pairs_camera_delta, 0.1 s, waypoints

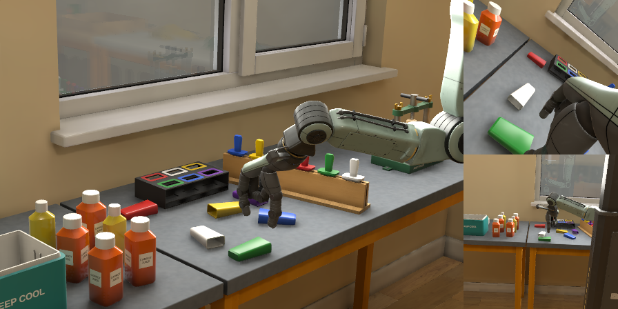R 60 130 1684, -4 96 29, -65 -24 72, 40, tips 19 15 149, 20 96 150, 8 52 90, -13 48 80. Base. Camera 702, 3 -96 -29

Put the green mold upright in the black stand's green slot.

position x=+4 y=+15 z=+8 rotation rx=+0.2 ry=+0.0 rz=+0.0 grip=+1 thumb thumb_x=+0 thumb_y=+0 thumb_z=+0 index index_x=+0 index_y=+0 index_z=+0 middle middle_x=+0 middle_y=+0 middle_z=+0 ring ring_x=+0 ring_y=+1 ring_z=+0
